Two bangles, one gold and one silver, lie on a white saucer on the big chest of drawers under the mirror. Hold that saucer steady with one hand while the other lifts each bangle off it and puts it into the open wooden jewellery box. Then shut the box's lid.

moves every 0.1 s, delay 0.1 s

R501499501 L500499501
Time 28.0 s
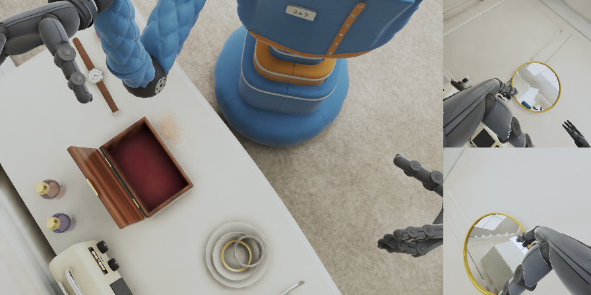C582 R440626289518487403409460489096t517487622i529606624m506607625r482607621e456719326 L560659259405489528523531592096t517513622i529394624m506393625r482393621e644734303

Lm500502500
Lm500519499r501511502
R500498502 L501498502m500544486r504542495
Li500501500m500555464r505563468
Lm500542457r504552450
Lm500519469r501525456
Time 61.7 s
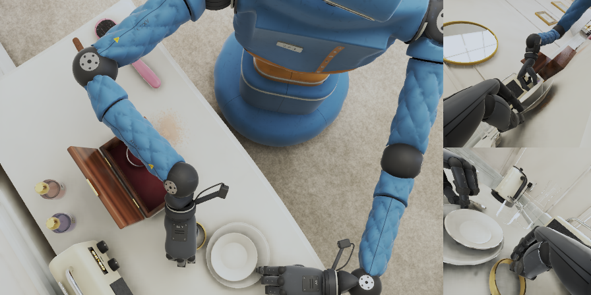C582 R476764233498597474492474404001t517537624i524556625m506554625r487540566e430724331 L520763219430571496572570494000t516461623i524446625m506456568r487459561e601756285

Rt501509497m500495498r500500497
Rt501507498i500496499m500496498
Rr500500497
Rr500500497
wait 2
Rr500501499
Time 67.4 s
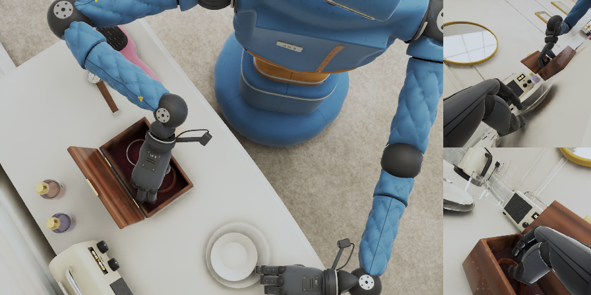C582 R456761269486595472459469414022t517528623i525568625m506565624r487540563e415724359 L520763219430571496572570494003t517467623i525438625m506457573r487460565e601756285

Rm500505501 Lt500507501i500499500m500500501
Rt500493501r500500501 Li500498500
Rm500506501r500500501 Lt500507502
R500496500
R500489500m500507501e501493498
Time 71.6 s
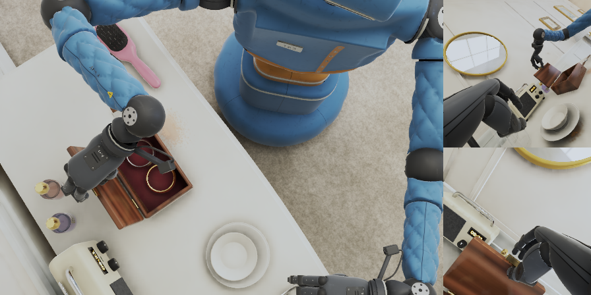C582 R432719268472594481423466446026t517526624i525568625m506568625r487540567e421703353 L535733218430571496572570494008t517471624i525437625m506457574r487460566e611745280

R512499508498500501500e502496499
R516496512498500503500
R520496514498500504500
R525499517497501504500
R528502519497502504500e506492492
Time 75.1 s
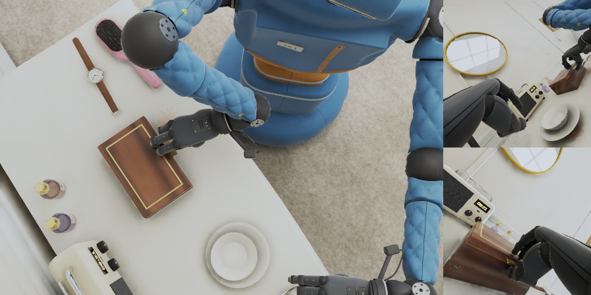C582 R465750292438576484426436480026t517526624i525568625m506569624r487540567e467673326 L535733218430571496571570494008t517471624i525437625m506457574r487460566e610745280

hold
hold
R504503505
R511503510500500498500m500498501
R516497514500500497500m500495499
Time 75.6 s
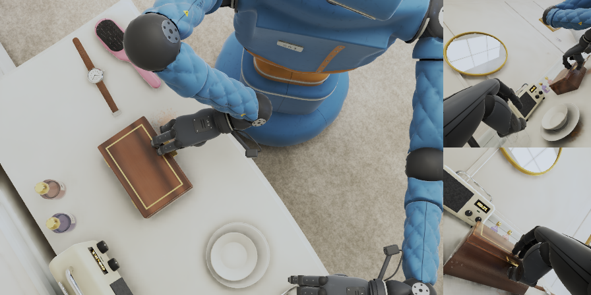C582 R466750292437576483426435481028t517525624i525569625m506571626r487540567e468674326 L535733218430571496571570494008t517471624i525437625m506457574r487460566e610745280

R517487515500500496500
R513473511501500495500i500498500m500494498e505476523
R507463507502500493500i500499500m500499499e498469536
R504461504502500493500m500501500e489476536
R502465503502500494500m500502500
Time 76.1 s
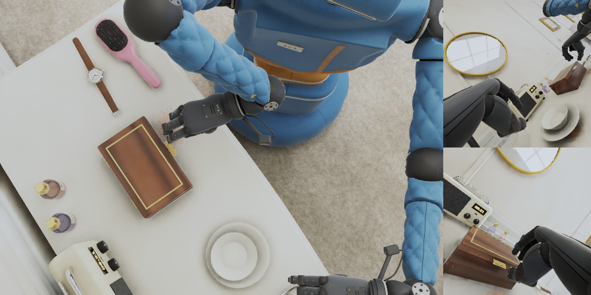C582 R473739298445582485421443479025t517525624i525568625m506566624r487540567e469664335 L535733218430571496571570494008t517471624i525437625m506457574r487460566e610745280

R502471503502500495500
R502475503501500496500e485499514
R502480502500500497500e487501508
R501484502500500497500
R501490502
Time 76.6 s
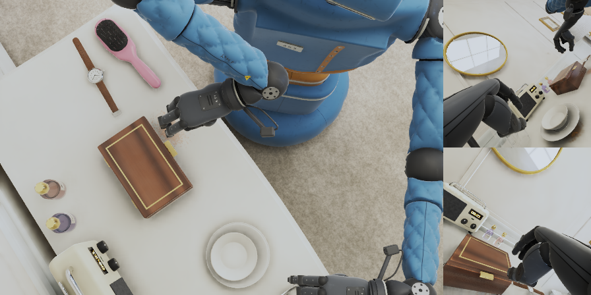C582 R474726298452587486416450478026t517525624i525568625m506568624r487540567e461660347 L535733218430571496572570494008t517471624i525437625m506457574r487460566e610745280

hold
hold
hold
hold
R500500501
hold
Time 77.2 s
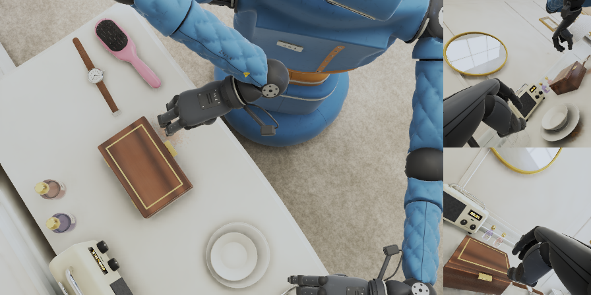C582 R474724299453587487416451478026t517525624i525568625m506568624r487540567e460660348 L535733218430571496572570494008t517471624i525437625m506457574r487460566e610745280

hold
hold
hold
hold
hold
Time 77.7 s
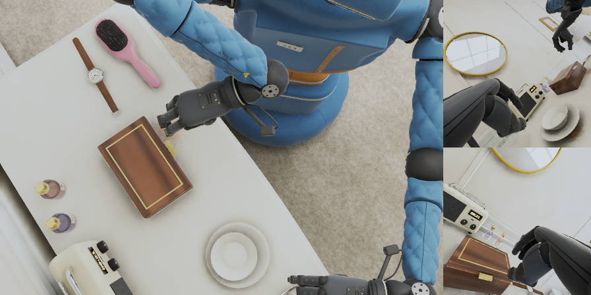C582 R474725299453587487416451478026t517525624i525568625m506568624r487540567e460660348 L535733218430571496572570494008t517471624i525437625m506457574r487460566e610745280

hold
hold
hold
hold
hold
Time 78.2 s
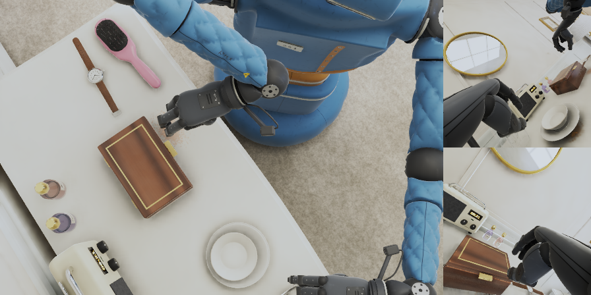C582 R474725299453587487416451478026t517525624i525568625m506568624r487540567e460660348 L535733218430571496572570494008t517471624i525437625m506457574r487460566e610745280

done
